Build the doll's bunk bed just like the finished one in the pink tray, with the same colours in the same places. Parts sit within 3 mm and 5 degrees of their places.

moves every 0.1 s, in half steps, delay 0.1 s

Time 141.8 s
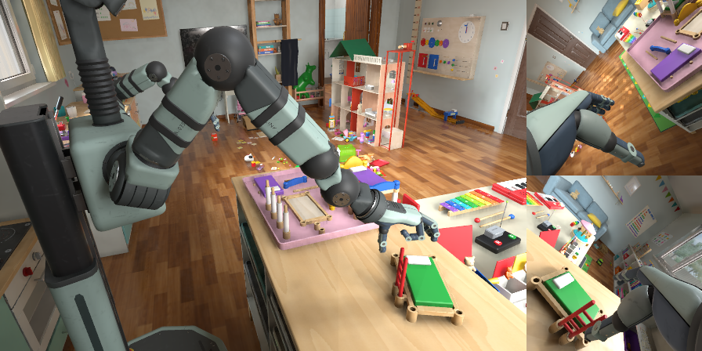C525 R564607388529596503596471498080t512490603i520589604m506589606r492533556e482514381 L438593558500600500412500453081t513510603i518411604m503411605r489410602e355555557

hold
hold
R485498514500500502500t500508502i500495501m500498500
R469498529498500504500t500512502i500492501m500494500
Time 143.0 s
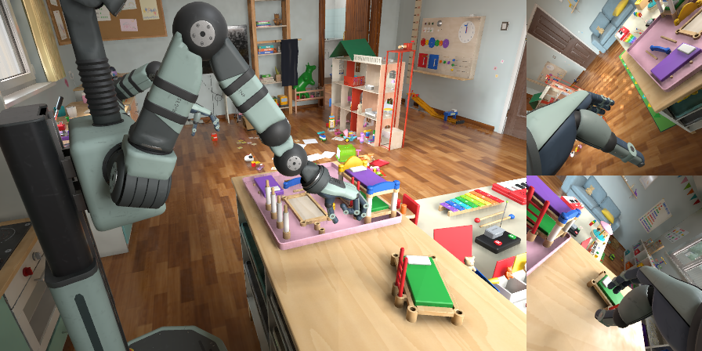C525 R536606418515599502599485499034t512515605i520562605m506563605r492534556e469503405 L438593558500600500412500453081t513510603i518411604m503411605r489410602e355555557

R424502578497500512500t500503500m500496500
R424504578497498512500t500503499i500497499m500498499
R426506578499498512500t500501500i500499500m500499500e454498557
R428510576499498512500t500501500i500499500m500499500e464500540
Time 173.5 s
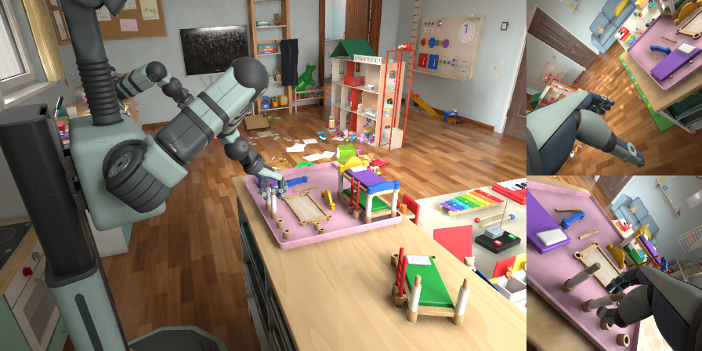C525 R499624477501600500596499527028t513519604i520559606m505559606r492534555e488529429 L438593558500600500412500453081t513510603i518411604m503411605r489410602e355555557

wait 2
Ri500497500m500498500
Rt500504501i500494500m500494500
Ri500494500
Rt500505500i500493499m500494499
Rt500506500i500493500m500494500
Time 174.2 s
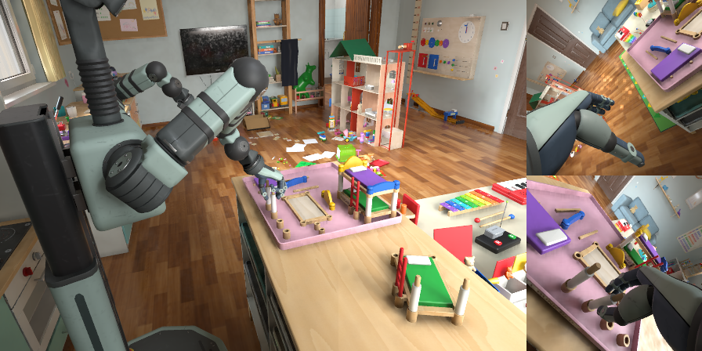C525 R499624477501600500596499527019t513522605i520554606m505554606r492534555e488529429 L438593558500600500412500453081t513510603i518411604m503411605r489410602e355555557

Rt500505500m500495500
Rt500505500i500495500m500495500
Rt500501500i499493500m500500499
Rt500505499i499498499m500497499
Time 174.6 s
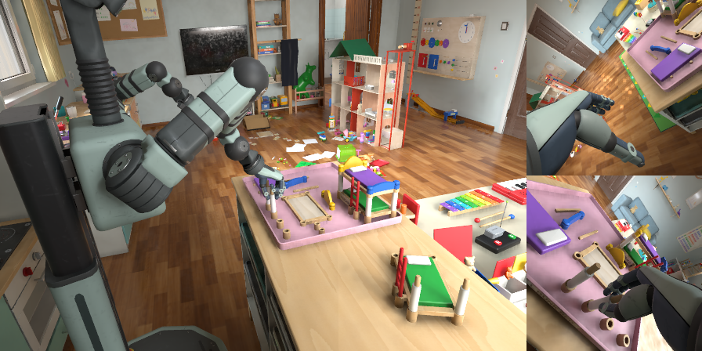C525 R499624477501600500596499527010t513525605i520547606m505550606r492534555e488529429 L438593558500600500412500453081t513510603i518411604m503411605r489410602e355555557

Rt501510497i499497498m500495498r500500499
Rt501512496i499497498m500494498r500500497
hold
R500496496m499494497r500500498
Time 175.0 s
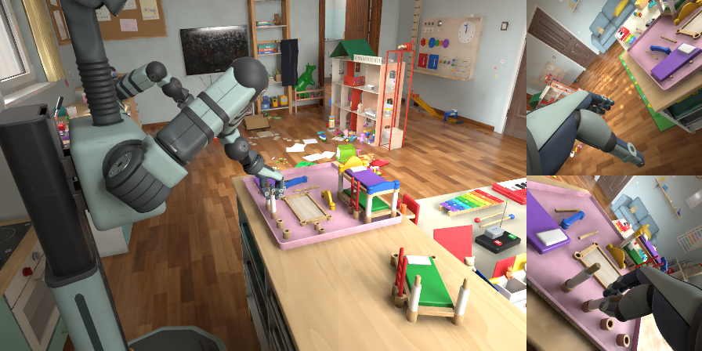C525 R499624477501600500596499527008t513527604i520546605m506550606r492534553e488529429 L438593558500600500412500453081t513510603i518411604m503411605r489410602e355555557

R500486496r500500498
R500472498r500500498
R498456498
R501446494t500509497m500493497r500500498
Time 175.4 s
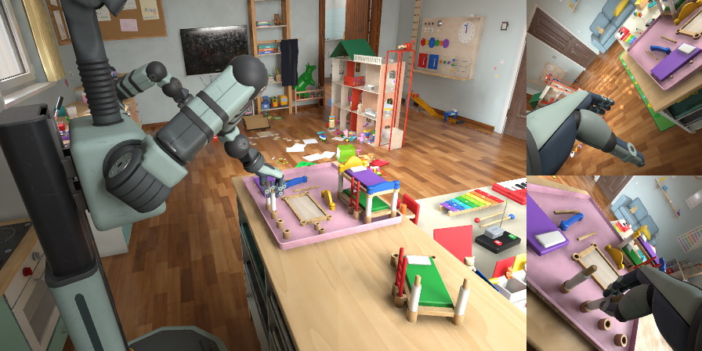C525 R499621477501600500596499527007t513528604i520545605m505550606r492534551e487527427 L438593558500600500412500453081t513510603i518411604m503411605r489410602e355555557

R520448482
R545458465e519488436
R571470448500498500500r500501498
R588478438
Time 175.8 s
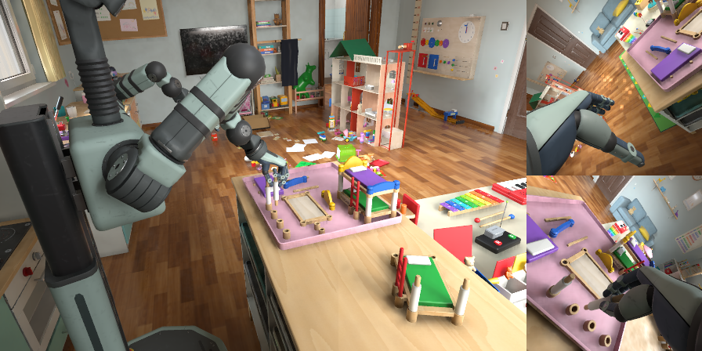C525 R505611473501600500596499527007t513528604i520545605m505550605r492534549e489522413 L438593558500600500412500453081t513510603i518411604m503411605r489410602e355555557

R594482434502498500500
R592486434500498500500
R592490434500496498500t499509498r500501499
R592494434
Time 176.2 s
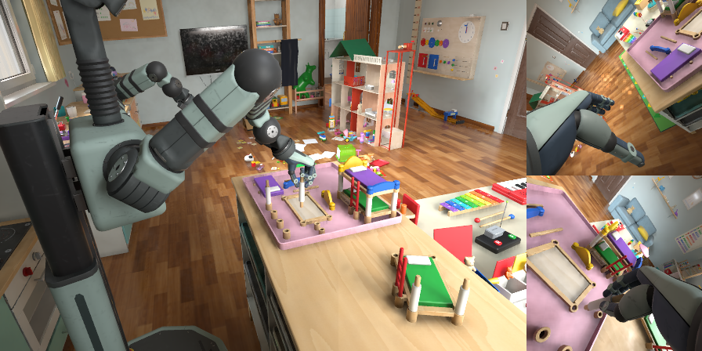C525 R524608459500600500596500529007t513528604i520545605m505550605r492535547e494525394 L438593558500600500412500453081t513510603i518411604m503411605r489410602e355555557

R593496432e514532424
R595496432500498500500
R594498434
R592500434500496500500
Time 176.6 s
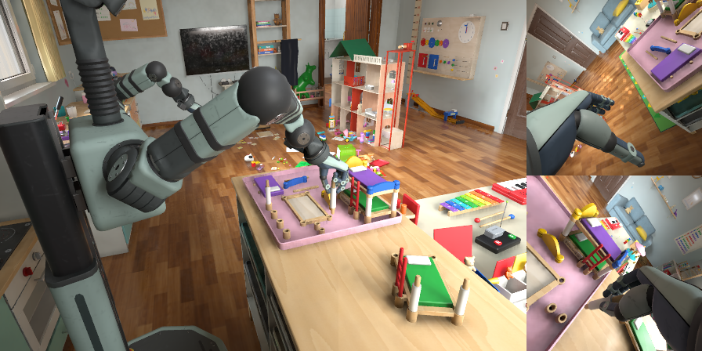C525 R544607446500600500595500530007t513528605i520545605m505550605r492536546e496531380 L438593558500600500412500453081t513510603i518411604m503411605r489410602e355555557

R592502434
R593504432500498498500
R594504434500498498500
R592506434
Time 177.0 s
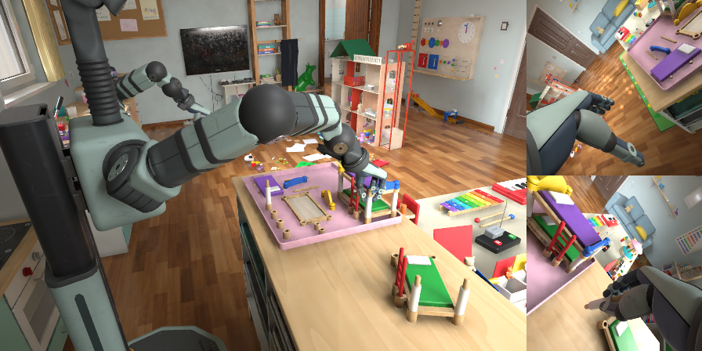C525 R564608432500600500595500532007t513528605i520545605m505550605r492536546e498536375 L438593558500600500412500453081t513510603i518411604m503411605r489410602e355555557

R592510434500496498500t499511497m500492497
R590512436t499512496i499496498m500492496
R580516441t499513495m500491496
R569518451502498500500
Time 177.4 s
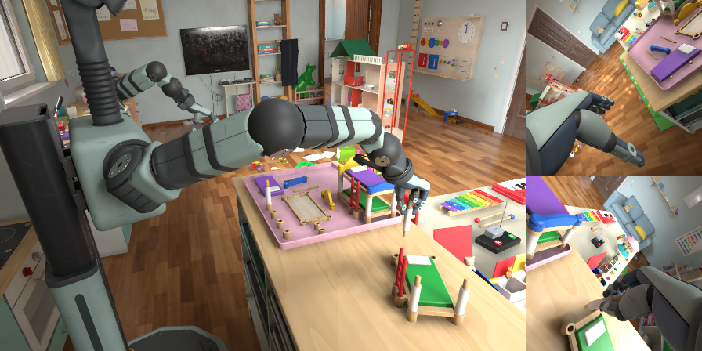C525 R583610419501600500594500534006t512528605i520544605m505550606r492536546e502543379 L438593558500600500412500453081t513510603i518411604m503411605r489410602e355555557

R549522465
R530520477
R513512489t500510497i499498500
Rt499508498i500499500m500492497
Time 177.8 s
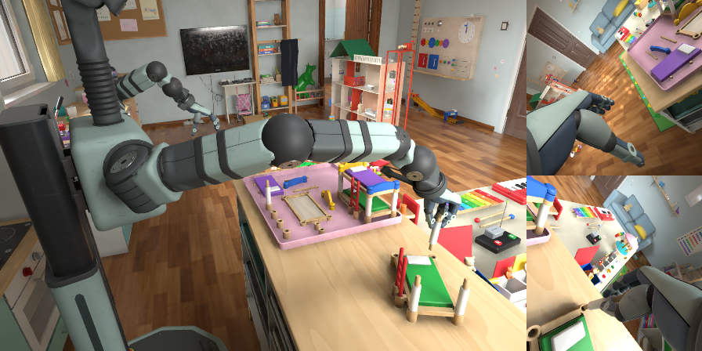C525 R593615412500600500594500535006t512528604i520544604m505550606r492536546e504549382 L439593558500600500412500453081t513510603i518411604m503411605r489410602e355555557

hold
hold
Rt500509497m500492496
hold
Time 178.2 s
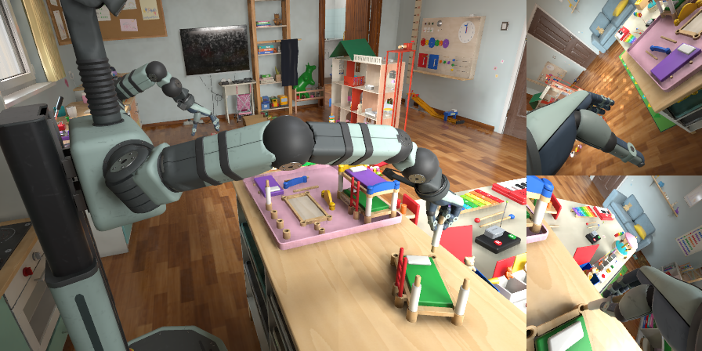C525 R593615413501600500594499535007t512527604i520544605m505550606r492536546e505549382 L438593558500600500412500453081t513510603i518411604m503411605r489410602e355555557

R496500498
hold
R496498500
hold
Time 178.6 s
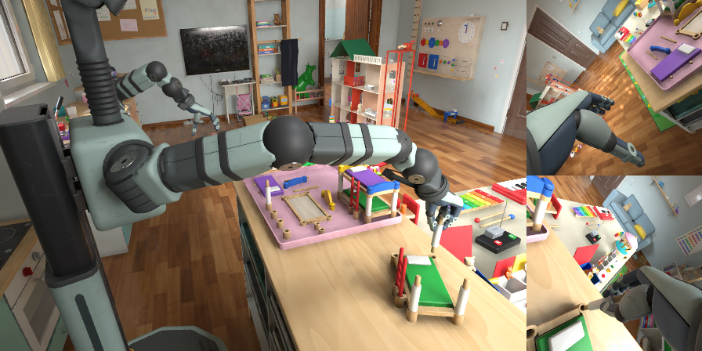C525 R593615413501600500594499535007t512528604i520544605m505550606r492536546e504548382 L438593558500600500412500453081t513510603i518411604m503411605r489410602e355555557

hold
hold
R498500500498500498500
R498506500
R498508502496500496500
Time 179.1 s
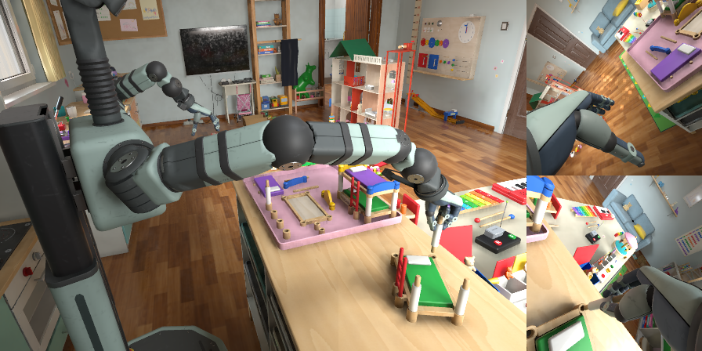C525 R593615413501600499594499535007t512528604i520544605m505550606r492536546e504548382 L438593558500600500412500453081t513510603i518411604m503411605r489410602e355555557

R498510502
R496510502498500498500
R496512500
R498510498
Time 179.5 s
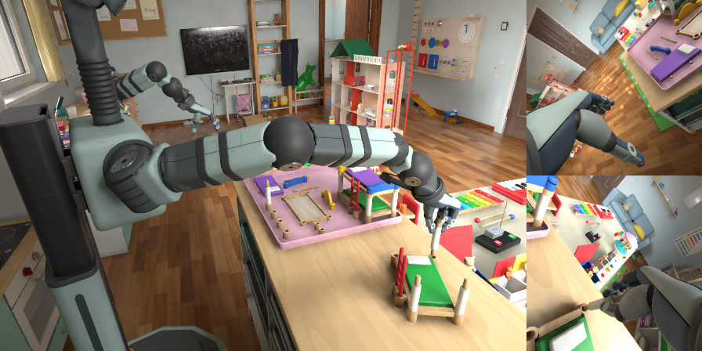C525 R593618413503600497594498535007t512528604i520544605m505550606r492536546e505549383 L438593558500600500412500453081t513510603i518411604m503411605r489410602e355555557

R500510498
R498510498
R498510500
R498510498
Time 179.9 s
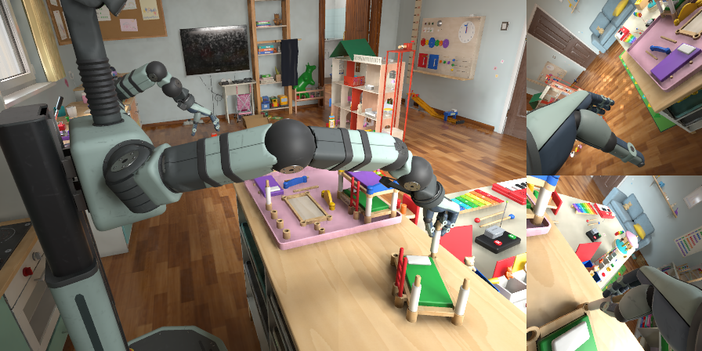C525 R593620413503600497594498535007t512527604i520544605m505550606r492536546e505550383 L438593558500600500412500453081t513510603i518411604m503411605r489410602e355555557

R498510498
R498510498
R498510500
R498510500
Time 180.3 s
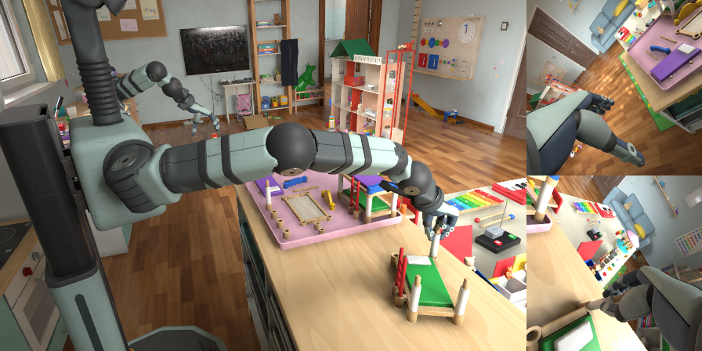C525 R593623413503600497594498535007t512527604i520544605m505550606r492536546e505551383 L438593558500600500412500453081t513510603i518411604m503411605r489410602e355555557

hold
hold
hold
Rt500505499i499500500m500496498
R498500498t500501500i500499500m500499500
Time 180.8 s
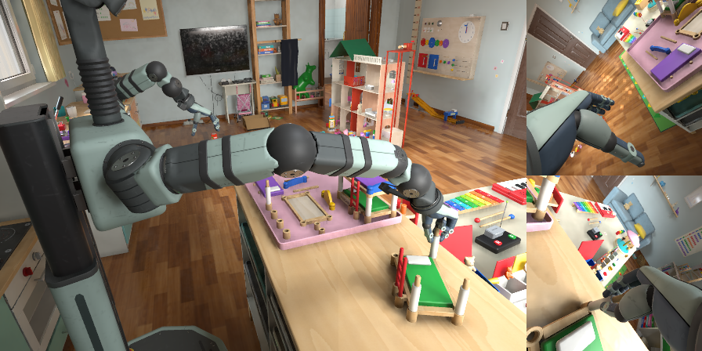C525 R593624413503600497594498535007t512527604i520544605m505550606r492536546e506552383 L438593558500600500412500453081t513510603i518411604m503411605r489410602e355555557

Rt500499500i500501500m500501500
hold
Rt500499500i500502500m500501500
Rt500499500i500502500
Rt500495500i500506500m500505500
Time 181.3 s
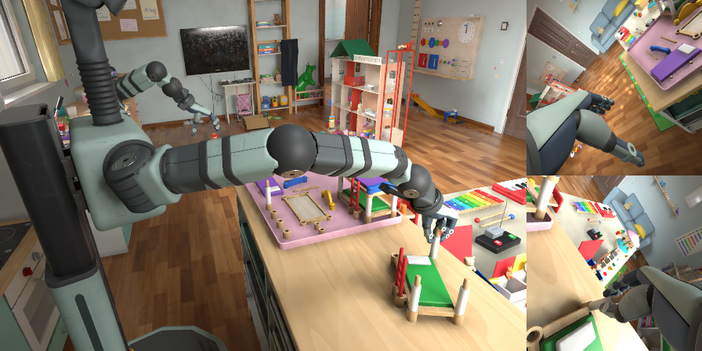C525 R593624413503600497594498535011t512526605i520546605m505552606r492536546e506552383 L438593558500600500412500453081t513510603i518411604m503411605r489410602e355555557

Rt500492500i500512500m500508499r500499504
Rt501493500i500512500r500498506
Rt501497500r500498507
Rm500501500
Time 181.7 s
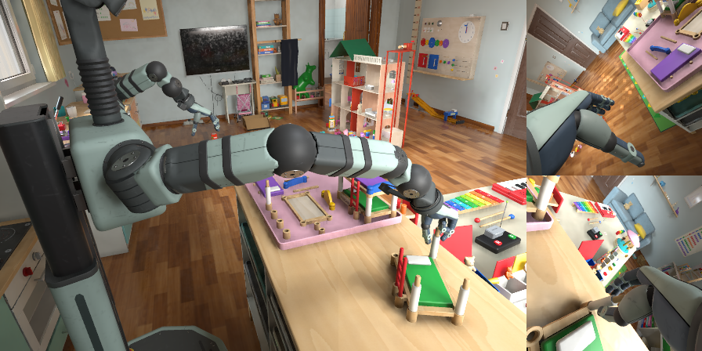C525 R593624413503600497594498535026t512519605i520556605m505559605r492535550e506552383 L438593558500600500412500453081t513510603i518411604m503411605r489410602e355555557

Rt500501500r500500503
R498494498
R498484498
R498472498
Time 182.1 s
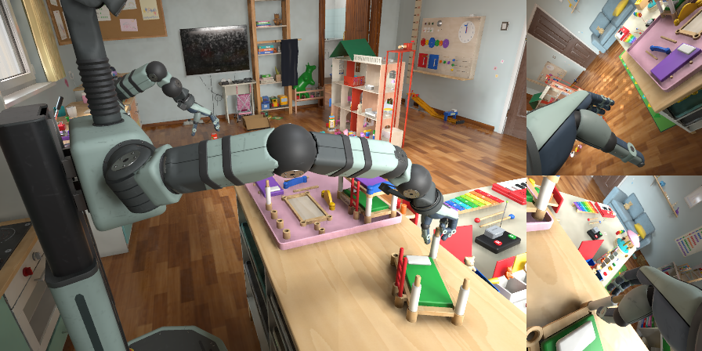C525 R593624413503600497594498535028t513519605i520560605m505560605r492534555e506552383 L438593558500600500412500453081t513510603i518411604m503411605r489410602e355555557

R498460500
R496448500e498484502
R496438500
R487438507
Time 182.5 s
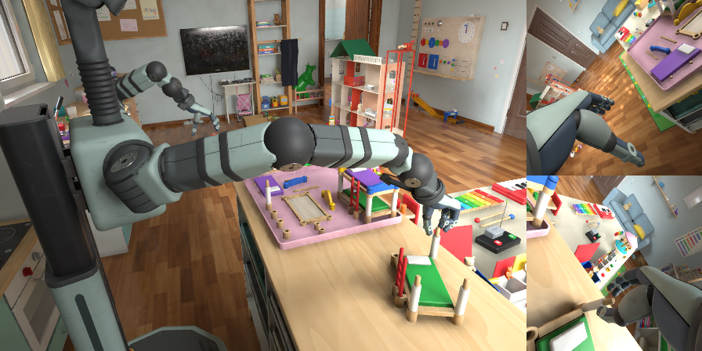C525 R593616413503600497594498535028t513519605i520560605m505560605r492534555e505549383 L438593558500600500412500453081t513510603i518411604m503411605r489410602e355555557

R466448524500498500500
R444460542500496500500
R423472556500496500500
R412480565500496502500
